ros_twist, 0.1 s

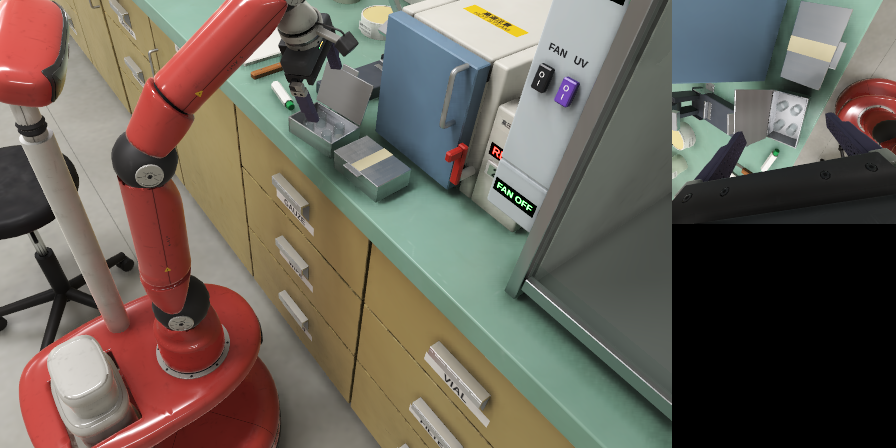R 387 -31 988, 37 6 -93, -77 -54 -34, 110. Camera -95 -711 1505, 43 55 -72, 81 -58 4

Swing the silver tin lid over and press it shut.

twist: {linear: {x: 0.088, y: 0.091, z: 0.013}, angular: {x: 0.35, y: 0.06, z: -0.80}}
gripper: {position: 0.110}
